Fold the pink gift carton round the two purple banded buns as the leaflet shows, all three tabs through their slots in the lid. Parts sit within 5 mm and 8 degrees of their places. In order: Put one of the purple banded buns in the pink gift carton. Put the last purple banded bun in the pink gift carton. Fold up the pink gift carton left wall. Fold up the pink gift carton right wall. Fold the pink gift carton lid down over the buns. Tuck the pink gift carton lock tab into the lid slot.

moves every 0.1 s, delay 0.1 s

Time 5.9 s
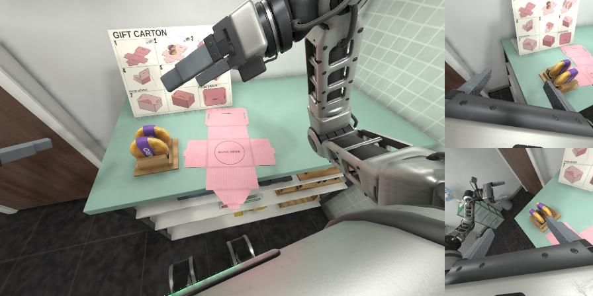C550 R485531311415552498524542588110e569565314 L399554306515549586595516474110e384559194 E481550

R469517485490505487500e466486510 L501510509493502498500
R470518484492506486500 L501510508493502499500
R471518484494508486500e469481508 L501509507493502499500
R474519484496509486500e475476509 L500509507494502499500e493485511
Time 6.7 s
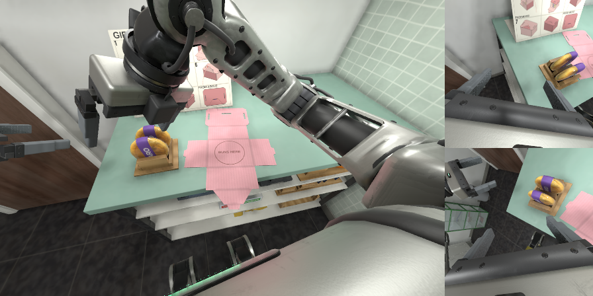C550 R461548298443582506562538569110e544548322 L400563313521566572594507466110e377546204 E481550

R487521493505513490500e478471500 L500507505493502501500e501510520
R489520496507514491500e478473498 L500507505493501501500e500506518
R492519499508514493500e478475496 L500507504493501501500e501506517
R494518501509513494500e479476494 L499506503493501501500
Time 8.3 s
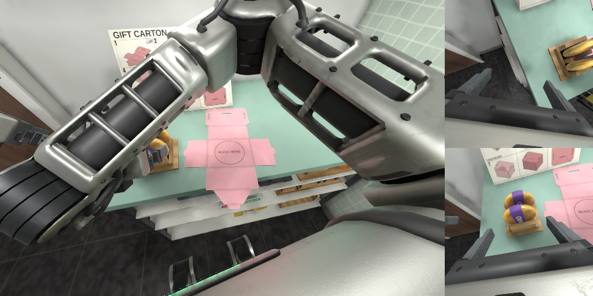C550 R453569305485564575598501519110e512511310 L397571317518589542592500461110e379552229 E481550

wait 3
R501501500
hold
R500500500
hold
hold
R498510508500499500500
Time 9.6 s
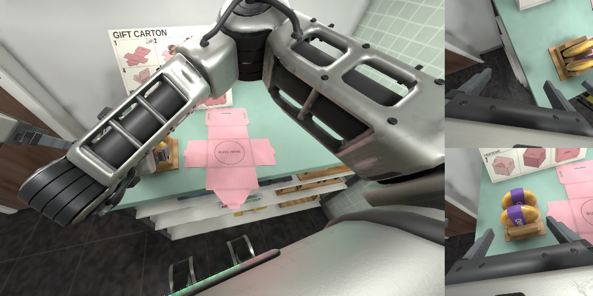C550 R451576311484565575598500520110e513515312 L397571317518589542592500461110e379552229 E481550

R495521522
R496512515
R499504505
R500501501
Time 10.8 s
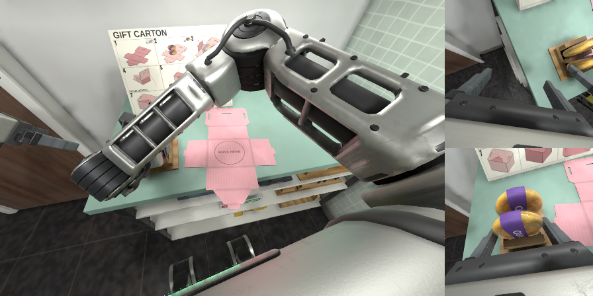C550 R450584320484564575598500521091e514520314 L397571317518589542592500461110e379552229 E481550

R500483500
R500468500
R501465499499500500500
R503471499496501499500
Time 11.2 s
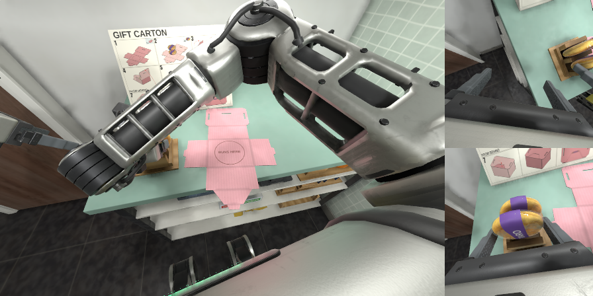C550 R450577320484564575598500521094e516516314 L397571317518589542592500461110e379552229 E481550

R506480500491501499500
R508489500486501499500
R509495500484502498500
R510498500483503498500
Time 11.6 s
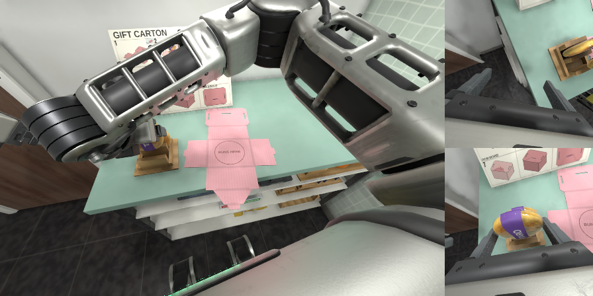C550 R452568319485574566598502520091e522511316 L397571317518589542592500461110e379552229 E481550

R513500500482503498500
R516501501481502498500
R522505502481502499500e527506510
R528509504482502499500e533510511
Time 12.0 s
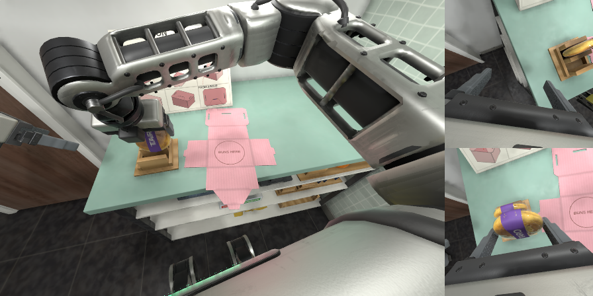C550 R458568319490590543599504516091e531514320 L397571317518589542592500461110e379552229 E481550

R532511505482502498500e535514510
R535512506482502498500
R536512506482502498500
R536512505482502498500
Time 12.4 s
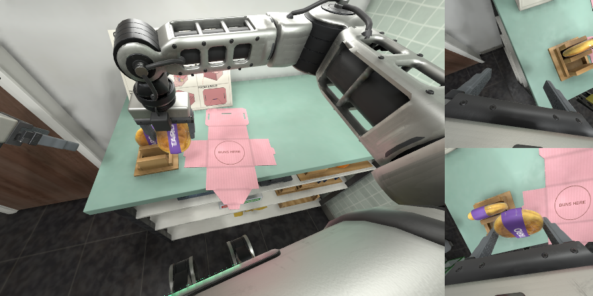C550 R469572321493598520599505512091e547519325 L397571317518589542592500461110e379552229 E481550

R535512506482503498500
R535512506481503498500
R536511506481502497500
R535511506482502497500
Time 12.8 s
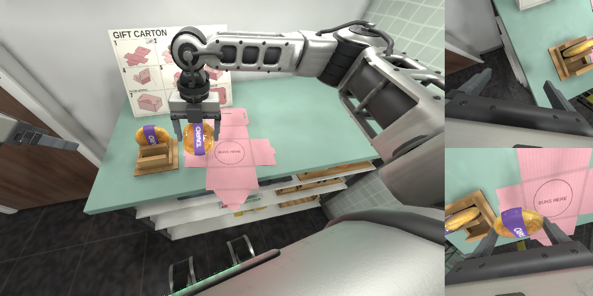C550 R487578324495599489600505506091e562526325 L397571317518589542592500461110e379552229 E481550

R532511505482502498500
R528512504482502498500
R522513502482502498500
R517514500482502498500
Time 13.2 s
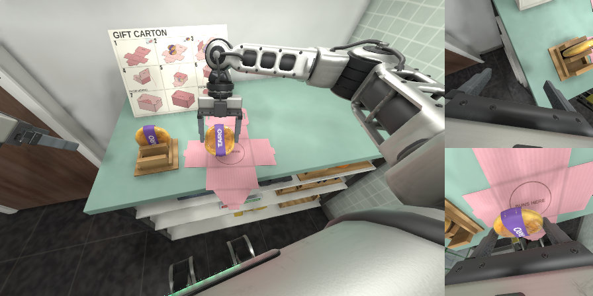C550 R502583326497592461600503502091e571533323 L397571317518589542592500461110e379552229 E481550

R513515500482502498500
R511514500483502498500
R506508500490501498500
R502503500
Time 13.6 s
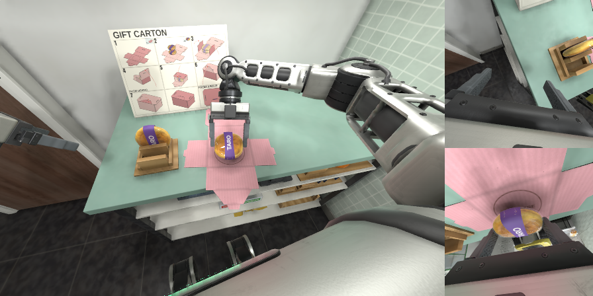C550 R508589326498578438600501498091e571539323 L397571317518589542592500461110e379552229 E481550

R500500499500500500500
R500500500
hold
R500504501
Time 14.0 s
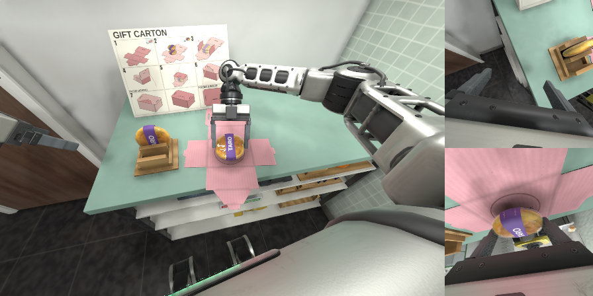C550 R509590326498576436600500497091e570540323 L397571317518589542592500461110e379552229 E481550

R500508501
R500510500499500500500
R500509500499500500520
R500506500
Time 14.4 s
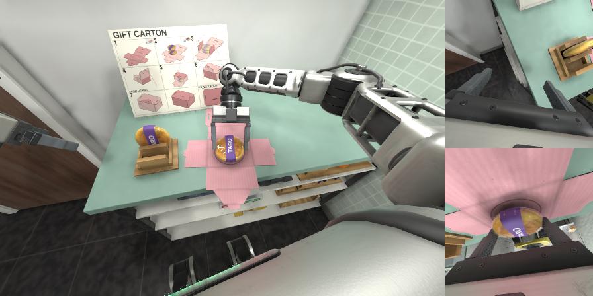C550 R509593326498576435600500497091e570541323 L397571317518589542592500461110e379552229 E481550

hold
hold
hold
hold
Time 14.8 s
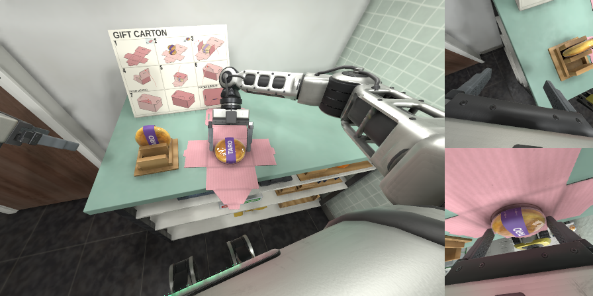C550 R509594326498576435600500498110e569542323 L397571317518589542592500461110e379552229 E481550

R500486502506499501500
R500473503513498501500
R498469502516498501500
R494473500516498502500
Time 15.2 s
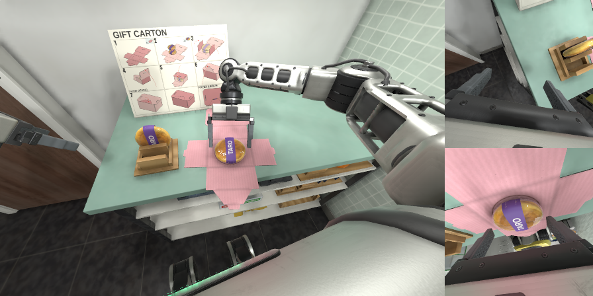C550 R509588327499582443600501499110e572538323 L397571317518589542592500461110e379552229 E481550

R487478497516498502500
R480483494516498502500
R475486491516498502500
R473487490517498502500
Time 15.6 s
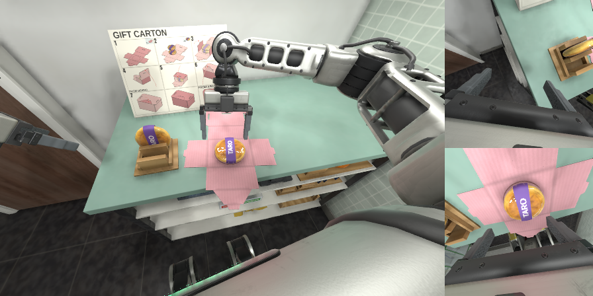C550 R503578326498594465600504503110e573530323 L397571317518589542592500461110e379552229 E481550

R472488489517498502500
R472488489517498502500e478482503
R472488490517498501500
R472488490517498501500
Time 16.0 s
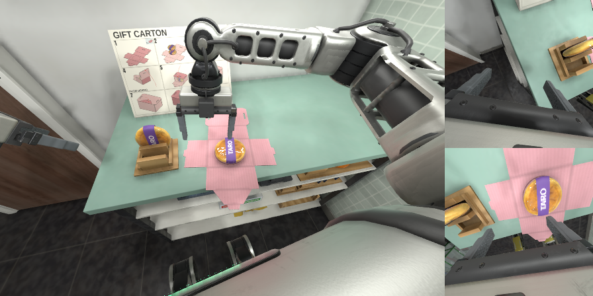C550 R491573321496599490600505507110e565524325 L397571317518589542592500461110e379552229 E481550

R472490492517498502500
R473493494517498503500
R475498497517498502500
R476501500517498502500
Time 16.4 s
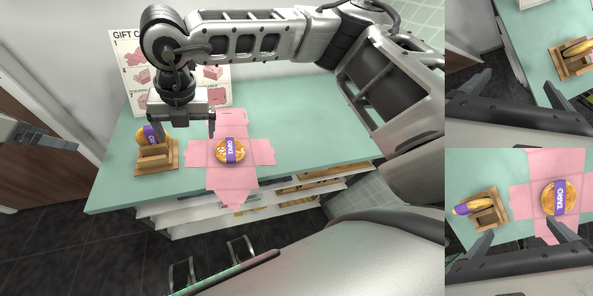C550 R479568318493598517599505511110e553517325 L397571317518589542592500461110e379552229 E481550

R476503502518498502500
R476503502518498502500
R476503502517498502500
R477503502517498502500
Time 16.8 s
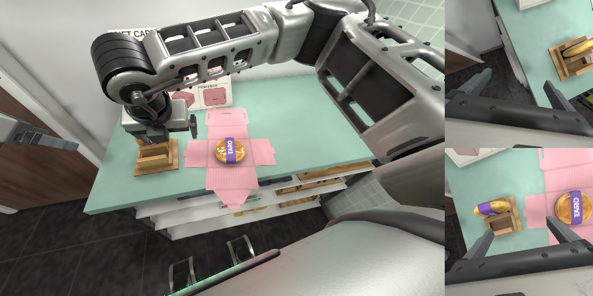C550 R468569318490590542599504516110e539513323 L397571317518589542592500461110e379552229 E481550

R477503502517498502500
R476503502517498502500
R476503502518498502500
R478502501516498502500
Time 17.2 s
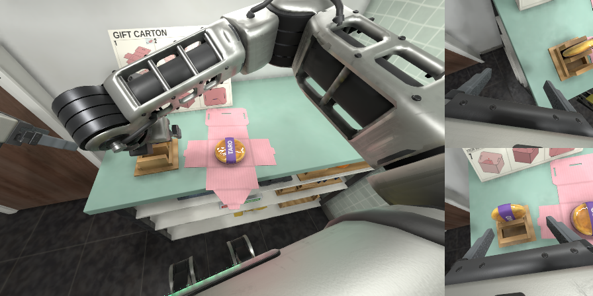C550 R457571319486576564598502519110e526512318 L397571317518589542592500461110e379552229 E481550

R487501500510499501500
R496500500
hold
hold
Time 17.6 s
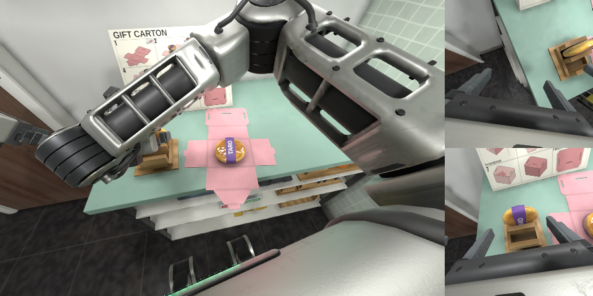C550 R451571319484564575598500521110e518513314 L397571317518589542592500461110e379552229 E481550

R498516512
R496532524
R496532527e500516503
R496523524e500512502
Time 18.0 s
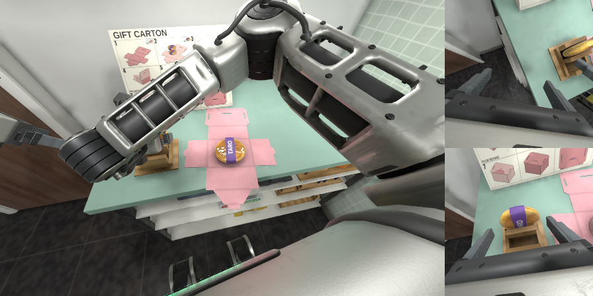C550 R450578325484564575598500521110e518517315 L397571317518589542592500461110e379552229 E481550

R497513514500500500500e500507501
R499506506
hold
hold
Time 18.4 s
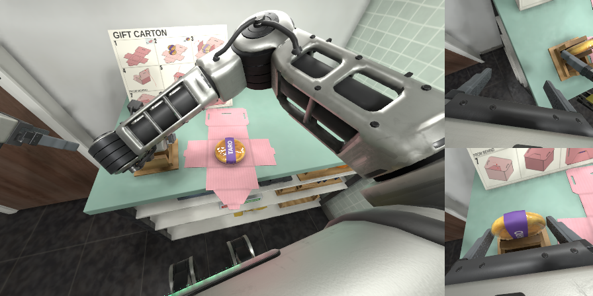C550 R449585332484564575598500521110e518520316 L397571317518589542592500461110e379552229 E481550

R500500500500500500480
hold
hold
hold
